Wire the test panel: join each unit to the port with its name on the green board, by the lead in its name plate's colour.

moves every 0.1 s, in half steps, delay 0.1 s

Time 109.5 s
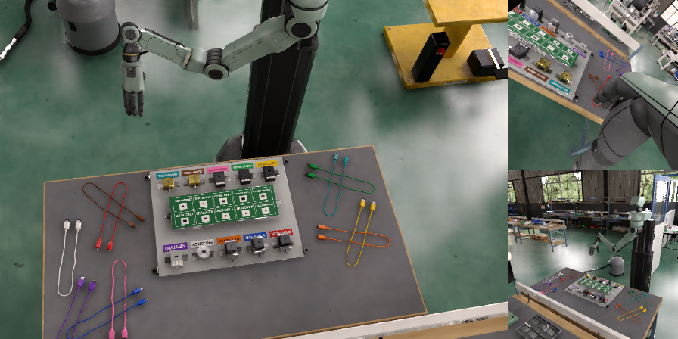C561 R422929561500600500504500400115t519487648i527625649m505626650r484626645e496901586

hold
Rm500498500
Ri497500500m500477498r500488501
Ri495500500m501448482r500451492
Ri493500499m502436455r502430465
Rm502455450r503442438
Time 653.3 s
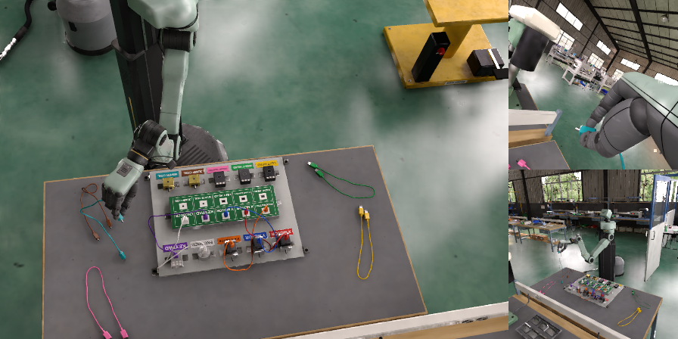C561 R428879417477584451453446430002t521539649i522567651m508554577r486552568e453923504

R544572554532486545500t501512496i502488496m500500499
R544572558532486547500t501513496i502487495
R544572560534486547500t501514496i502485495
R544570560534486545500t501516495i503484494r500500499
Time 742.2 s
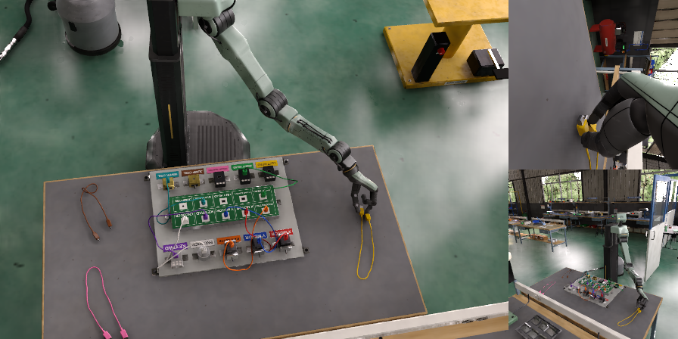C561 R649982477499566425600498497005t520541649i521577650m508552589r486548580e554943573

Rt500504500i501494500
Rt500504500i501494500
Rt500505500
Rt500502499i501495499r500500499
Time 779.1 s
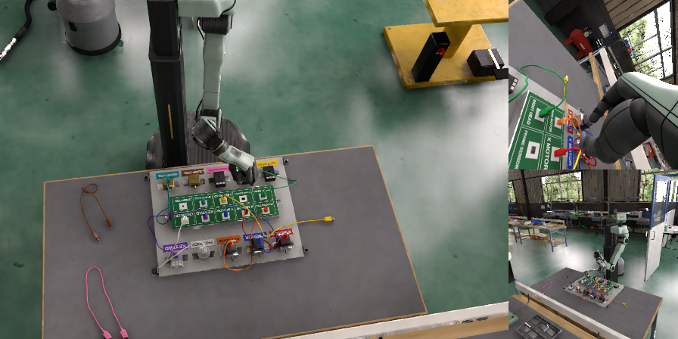C561 R531941481518590460593471479014t520533648i520580650m508552590r486549580e491961563

R621494468536536474500
R621506468535536476500
R617520469535538476500
R615530471535538476500
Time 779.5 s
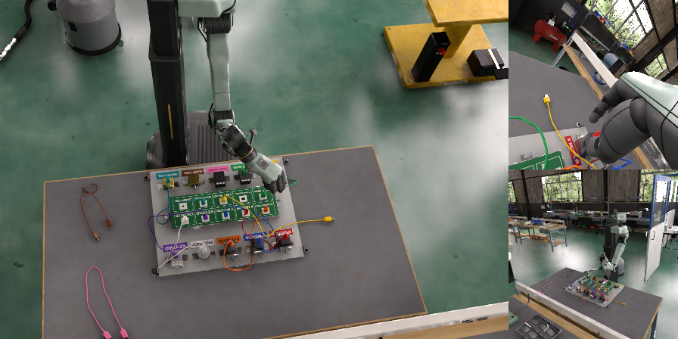C561 R558939475527594480576467445014t520533648i520580650m508552590r486549580e505956558

R611544472535538476500
R606558472535538476500
R594574474535538476500
R581588478533538477500
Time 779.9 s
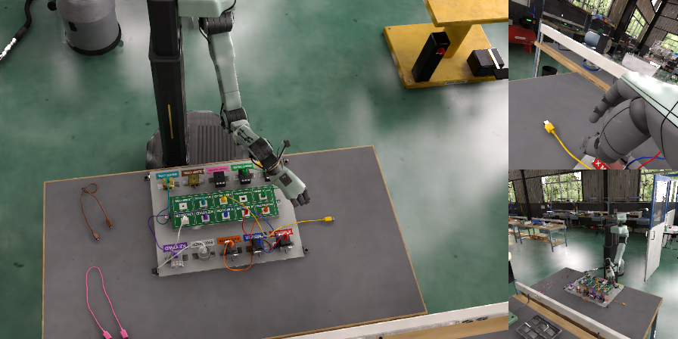C561 R583948469540591498551476418014t520533648i520580650m508552590r486549580e517954559

R563602485533536477500
R543606490532534478500
R521588494523526484500
R507560496514518489500
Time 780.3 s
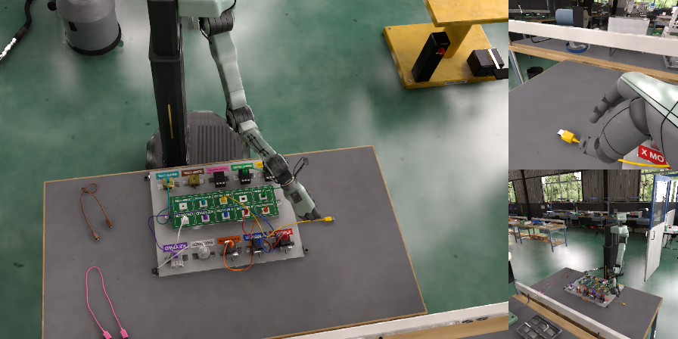C561 R599968466556582509524494403014t520533648i520580650m508552590r486549580e522955562

R500532500507510496500
R499512501
R500502500500502500500
hold
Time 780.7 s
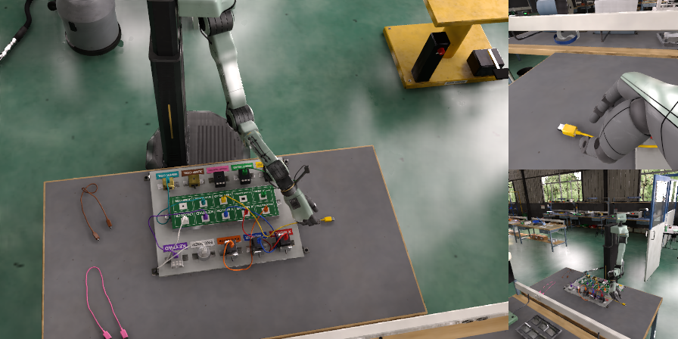C561 R600976465561579510516500401014t520533648i520580650m508552590r486549580e522957564

hold
R504504502
R513508502
R525514501
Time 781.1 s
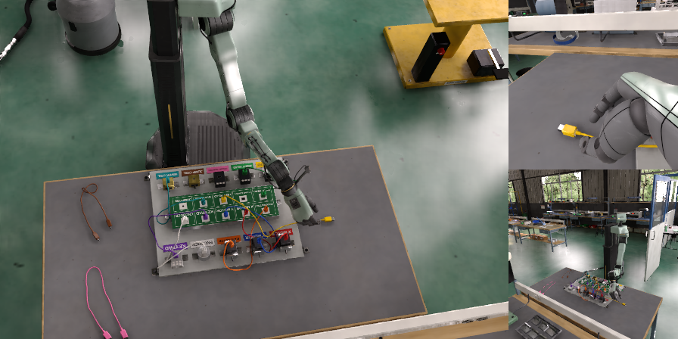C561 R601976465561579509515500401014t520533648i520580650m508552590r486549580e522957564

R533518500500502500500
R535520500500504500500
R534520501
R527518502
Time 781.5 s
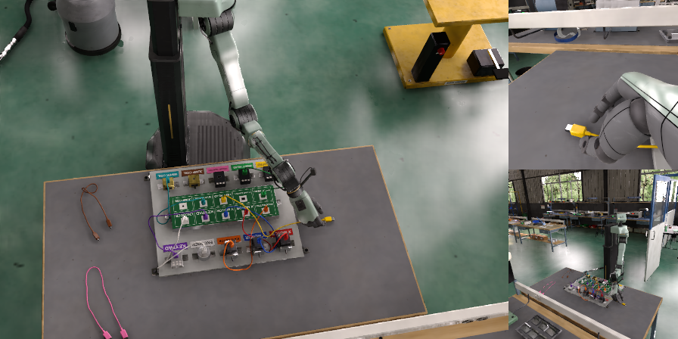C561 R607980465561579509514500401014t520533648i520580650m508552590r486549580e525956564

R516516502
R507510502499502499500
R503506500
hold
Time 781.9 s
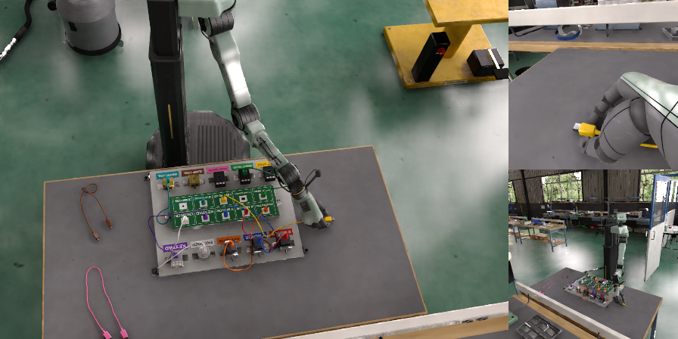C561 R611983466561579508513500401014t520533648i520580650m508552590r486549580e527955564

R501504501t499499501
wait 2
Rt499501500i500498500
Rt499505500i500495500
hold
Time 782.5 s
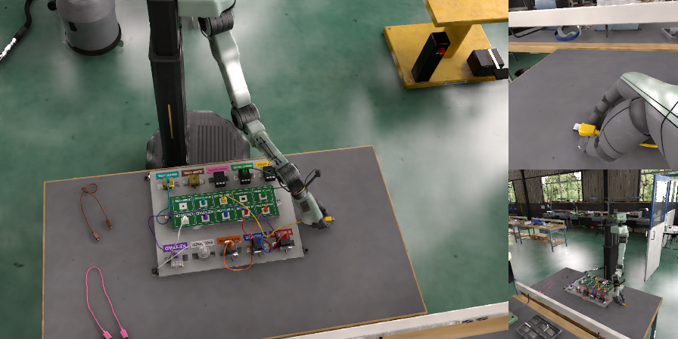C561 R611983465562578508513500401014t520533649i520580650m508552590r486549580e527955565

Rt499505500i501495500
Rt499506500i501495500
Rt499506499i501495500
Rt498506499i500495500
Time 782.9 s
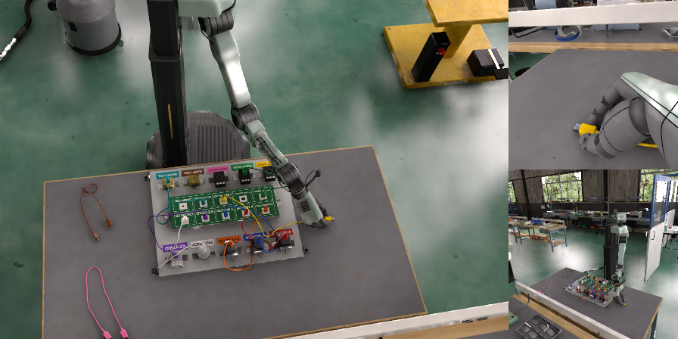C561 R611983466562578508513500401006t521537649i521573650m508552590r486549580e527955565

Ri500496499m500500499
Rt499510497i501491497m500500497r500500497
Rt500516495i502486495m500499496
Rt500517495i502486495m500500496r500500496
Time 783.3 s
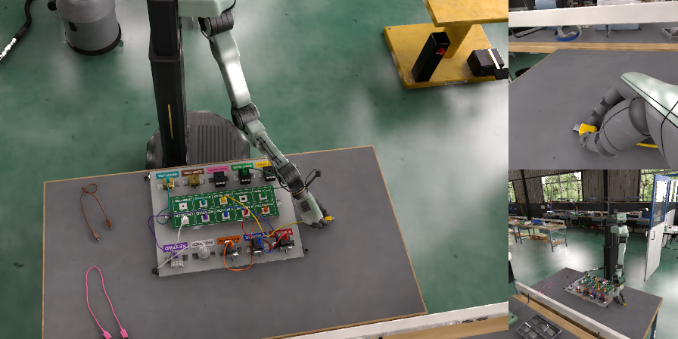C561 R612983466562578508513500401004t521539649i521572650m508552589r486549579e527955565

Rt500517495i503485495m500500496r500500497
Rm500500496r500500497
Rm500500496r500500497
Rm500500496r500501497
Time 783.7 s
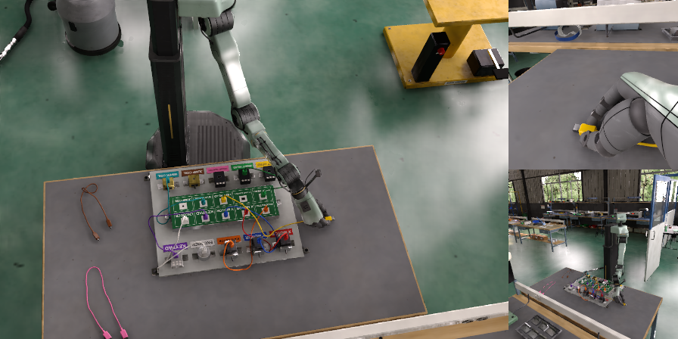C561 R612984466562578508513500401003t521540649i522571650m508552584r486549575e527955565

Rt500513496i501488496m500500498r500500498
Rt500504499i500496499m500500501r500500501
Rt500499500i500501500m500500503
Rm500500502r500500502
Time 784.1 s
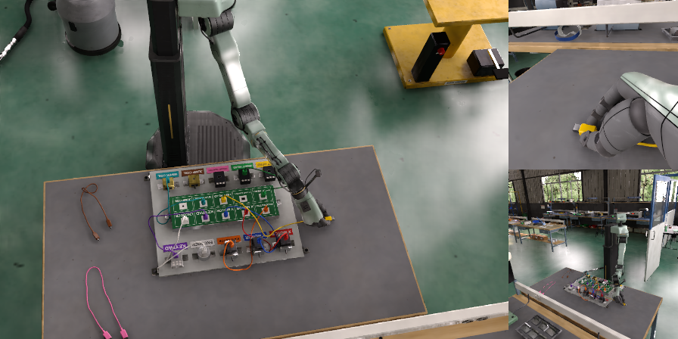C561 R612984466562578508513500401003t521539649i522572650m508552580r486549572e527955565

Rt500499500
Rt499499500i500500499
Rt499496500i500502500
Rt499492500i499507500m500500502r500499502
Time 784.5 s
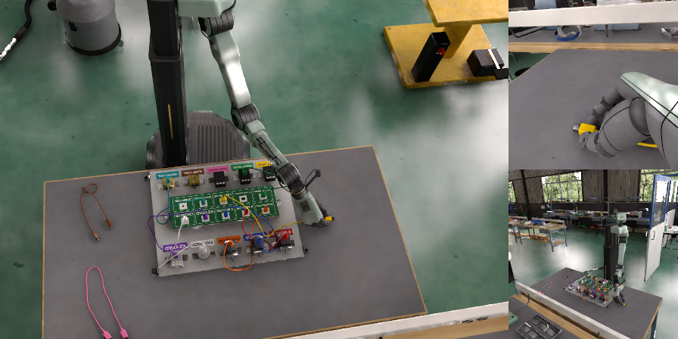C561 R611984465562578508513500401005t522538649i522573650m508552582r486549574e527955565

Rt497489500i498509500m500499504r500499504
Rt497490500i499506500m500499504r500500504
Rt497492500i499504500m500500503r500500503
Rt496495500m500500503r500500502
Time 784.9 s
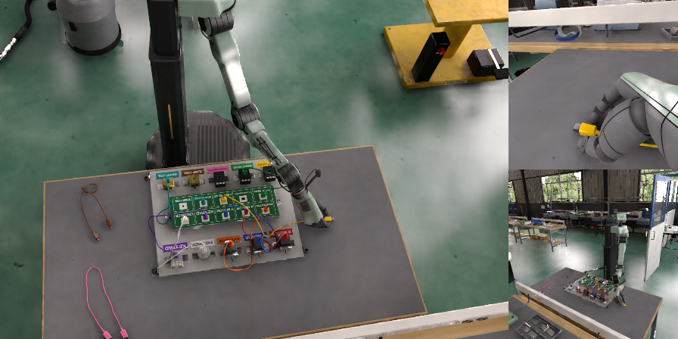C561 R611984466562578508513500401016t521531649i521581650m508551586r486548577e527955565

Ri499501500m499501502
Rt497499500i499500500m499501502r500500501
Rt499503500i500496499
Rt499510499i501490498m500500498r500501497
Rt500515497i502485496m500500496r500500496
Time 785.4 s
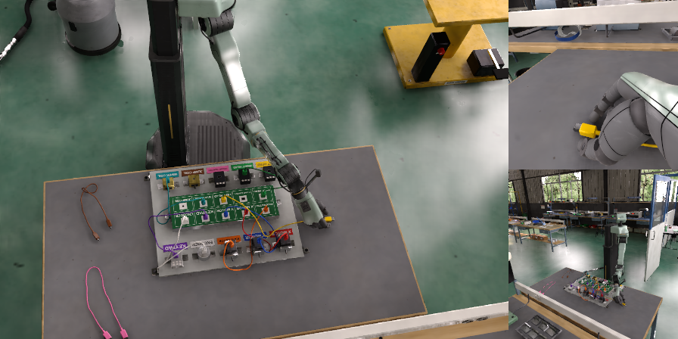C561 R612984466562578508513500401019t521529648i520582650m508552589r486548580e527955565

Rt499511498i501490498
R501496499t498495501i499507502m500500503r500500503
R500486500t498493502i498510503m500500503r500500504
R494470500499500501500t498492502i498510502m500500503
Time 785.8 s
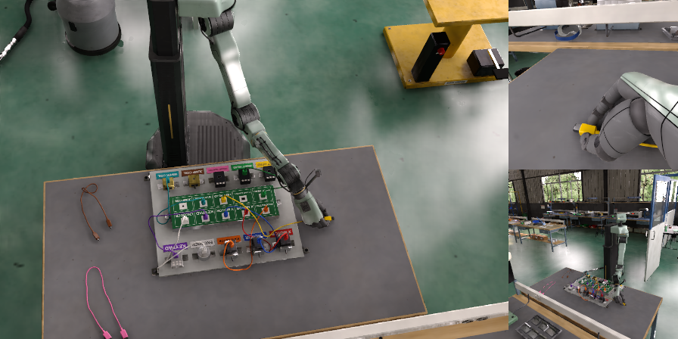C561 R611984466561579508513500401006t520537647i521573649m508552586r486548577e527955565

R487458498t500498500i500503500
R470462495i500499500m500500501
R456478494
R458496493501500501500i500499500
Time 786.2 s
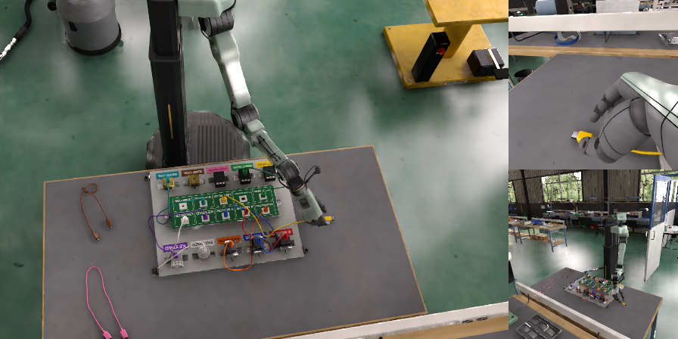C561 R608976465561579507513499401016t519531649i520581650m508552589r486548580e526955564

R470508495
R486508497
hold
hold
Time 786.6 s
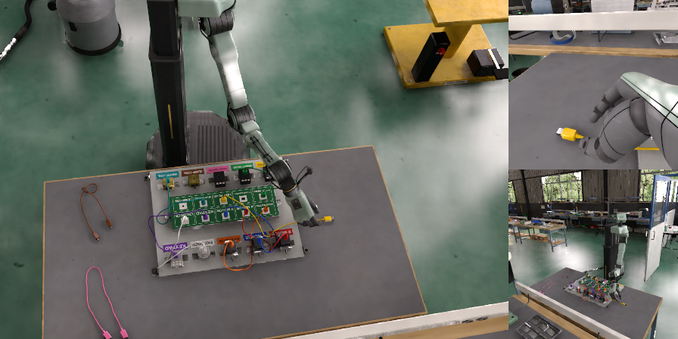C561 R601977464560579508512500401015t519532648i520580650m508552589r486548580e523956564

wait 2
R506502503
R514506503
R523512503
R530516505499500499500
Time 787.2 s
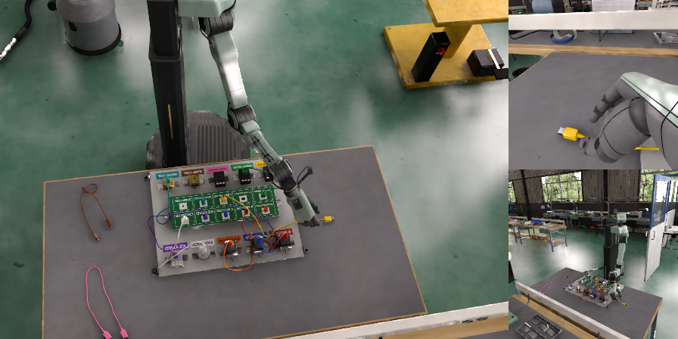C561 R602977464560579508513500401015t519532648i520580650m508552589r486548580e523956564

R531520507
R529518508501498499500
R521516505
R513514502
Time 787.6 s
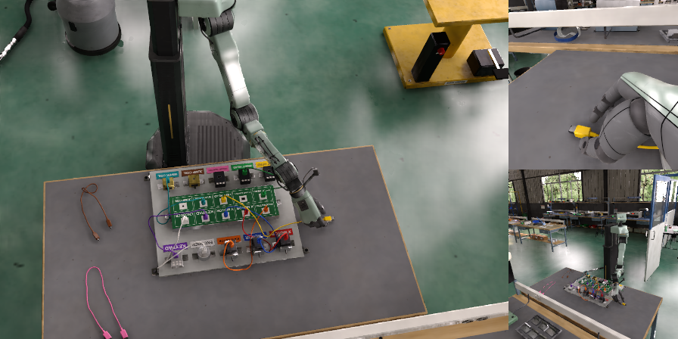C561 R609981466561579508513500401015t519532648i520580650m508552589r486548580e526955564

R507510502
R504504502
hold
hold
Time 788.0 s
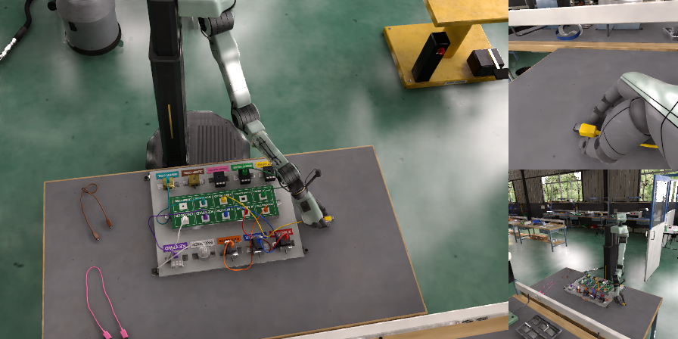C561 R611983466561579509514500401015t520532648i520580650m508552589r486548580e527955564

Rt500500501
hold
Rt499502500i500496500
Rt499505500i500494500
Rt499505500
Rt500505500i501494500
Rt499506500i501494500
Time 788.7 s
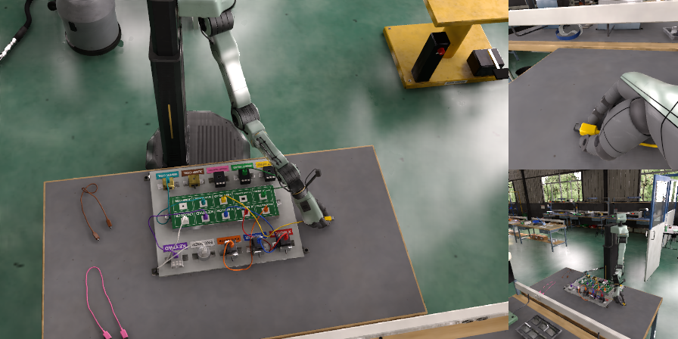C561 R611983466561579509514500401009t520535649i521575650m508552589r486548580e527955564

Rt499506500i501494500
Rt499502499i500498499
Rt499507497i501493497m500500499r500500499
Rt500513495i502487495m500500496r500500496
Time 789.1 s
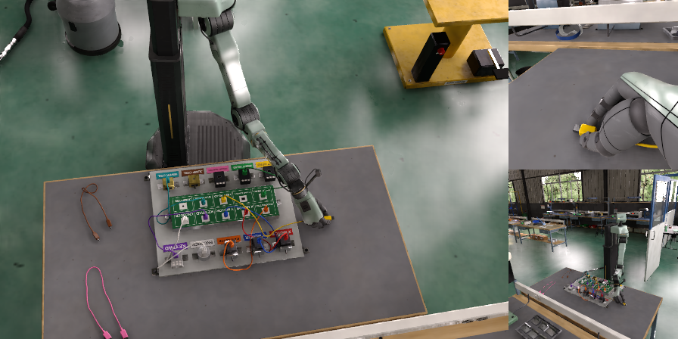C561 R611983466561579509514500401005t521538650i521572651m508552590r486548580e527955564

Rt500517495i502485495
Rm500500496r500500496
Rm500500496r500500497
Rm500500496r500500497
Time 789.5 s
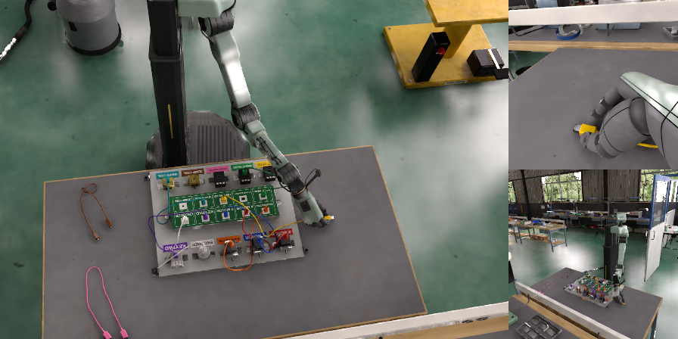C561 R611984466561579509514500401003t521539649i521570650m508552585r486549576e527955565

Rm500500496r500501497
hold
R500498500m500500496r500501497
R500494500
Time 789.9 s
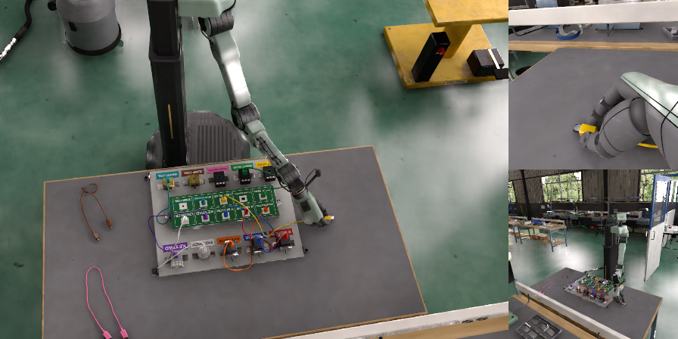C561 R611984466561579509514500401003t521539649i521571650m508553581r486549572e527955565

R499476501496498501500t501513496i502487496m500500497r500501497
R497452503491492505500t501508498i501492498m500501497
R493432510484484512500t501506498i501493498r500501498
R485416517475476518500m500501500r500501499
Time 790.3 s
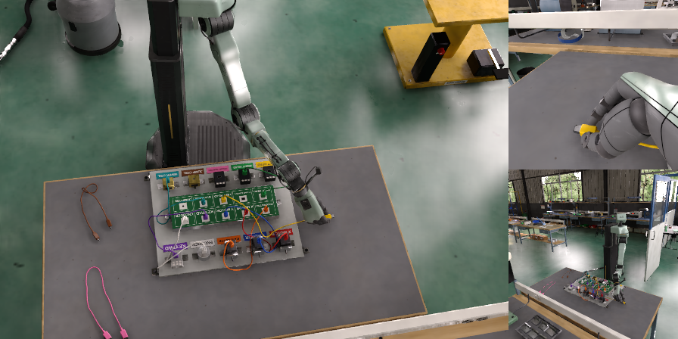C561 R611978466559580508516498401004t520539648i521571650m508553577r486550569e527955564

R478410526470470523500t501507498i501492497
R469412534467466526500t501509498i501491497
R459420544465464527500t502511498i502490497
R449432551465464527500t502513497i502488497m500500499
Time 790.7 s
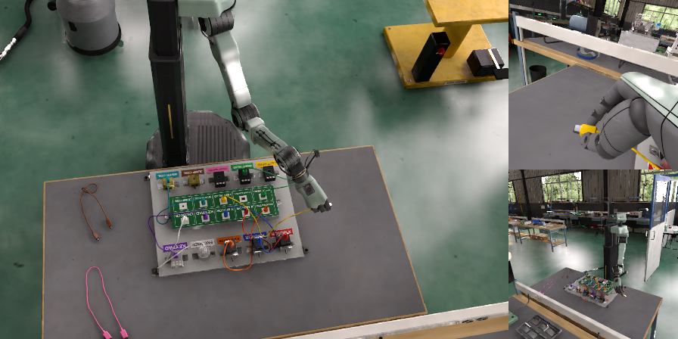C561 R605960471544590499538481410005t520538648i521571650m508554577r486551568e527955564

R443444556465464527500t502514496i502486496
R437454562465464527500t501515495i502484494
R433466566465464527500t502515495
R432478567467462529500
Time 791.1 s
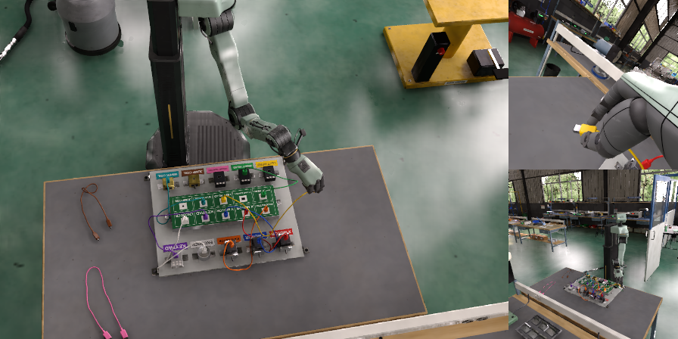C561 R592947483527595482565468431004t520539649i521571650m508554576r486551568e523959568

R430490569467464529500i502485495
R427500569467464529500
R426512570467464529500
R429522570467464529500
